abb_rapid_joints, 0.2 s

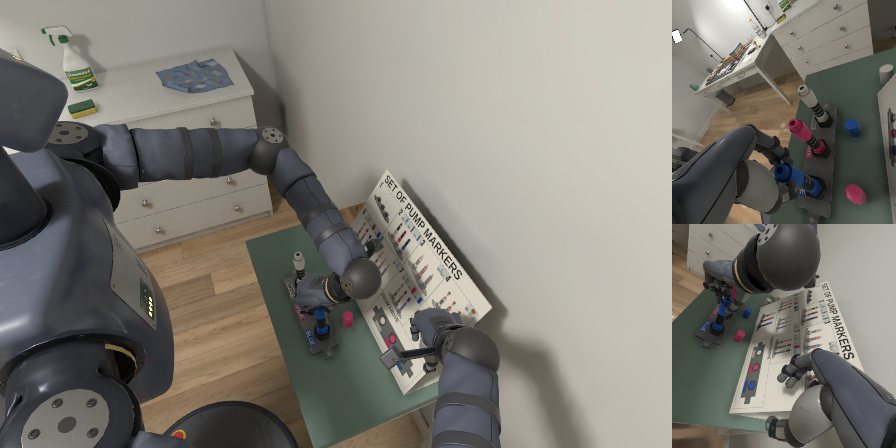R joints 76 52 -93 99 97 -44 -31, 519 -157 203, 0 0 -100, 34 94 0, 45, tips 15 16 124, 23 77 125, 6 77 125, -10 40 66, -22 40 60. L joints 73 7 -105 84 91 -105 -153, 398 56 124, 0 0 -100, 60 -80 0, 17, tips 15 -31 124, 23 -63 125, 6 -63 125, -10 -42 56, -22 -42 51. Torso joints 822. Camera 243 -423 929, 26 63 -73, 91 -41 -3
T_ROB_R: MoveAbsJ [75.6,52.0,-92.5,99.1,97.2,-44.2,-31.1], vmax, fine, tool0;
T_ROB_R: g_MoveTo 45.5;
T_ROB_R: Set_thumb [14.9,16.3,124.2];
T_ROB_R: Set_index [23.5,76.7,125.3];
T_ROB_R: Set_middle [6.4,76.8,125.4];
T_ROB_R: Set_ring [-9.6,40.4,65.5];
T_ROB_R: Set_little [-21.6,39.5,59.5];
T_ROB_L: MoveAbsJ [73.2,7.4,-105.3,83.7,91.3,-104.7,-152.9], vmax, fine, tool0;
T_ROB_L: g_MoveTo 17.4;
T_ROB_L: Set_thumb [14.8,-30.5,124.0];
T_ROB_L: Set_index [23.2,-63.3,125.4];
T_ROB_L: Set_middle [5.8,-62.5,124.9];
T_ROB_L: Set_ring [-10.4,-42.2,56.2];
T_ROB_L: Set_little [-21.9,-41.6,50.8];
Set_torso [822.2];

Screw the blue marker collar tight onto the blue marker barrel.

T_ROB_R: Set_thumb [15.0,16.4,124.3];
T_ROB_R: Set_index [23.9,76.5,125.3];
T_ROB_R: Set_middle [6.4,76.7,125.3];
T_ROB_R: Set_ring [-9.6,40.4,65.2];
T_ROB_R: Set_little [-21.2,39.5,58.9];
T_ROB_L: MoveAbsJ [73.2,7.4,-105.3,83.7,91.3,-104.7,-152.8], vmax, fine, tool0;
T_ROB_L: g_MoveTo 2.5;
T_ROB_L: Set_thumb [14.8,-39.5,122.0];
T_ROB_L: Set_index [23.2,-58.2,124.4];
T_ROB_L: Set_middle [5.8,-58.5,123.9];
T_ROB_L: Set_ring [-10.6,-42.4,56.0];
T_ROB_L: Set_little [-21.5,-41.6,50.7];
